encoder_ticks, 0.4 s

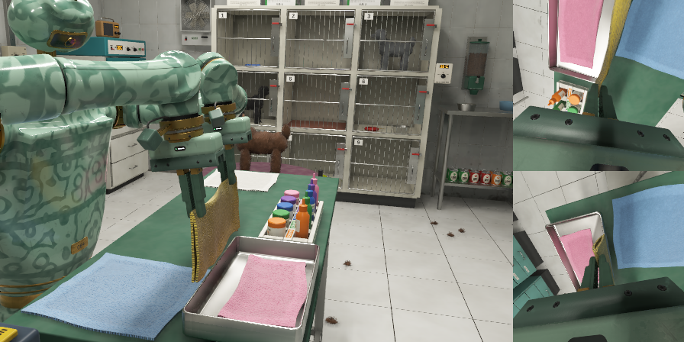R joints 123 40 -98 107 -114 104 -60, 516 -167 188, 16 1 -99, -99 -5 -16, 5. L joints 103 15 -72 97 135 -137 44, 504 30 191, 15 1 -99, -99 -6 -15, 4. Torso joints 236. Base. Camera 794 -823 430, -25 94 -24, 96 27 3
3452,2503,931,3265,748,3236,1368,5,3219,2220,1232,3147,3585,494,2552,4,236,0,0,2048

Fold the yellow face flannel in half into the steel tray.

3433,2460,919,3128,723,3187,1300,0,3180,2164,1285,3001,3447,485,2423,0,236,0,0,2048
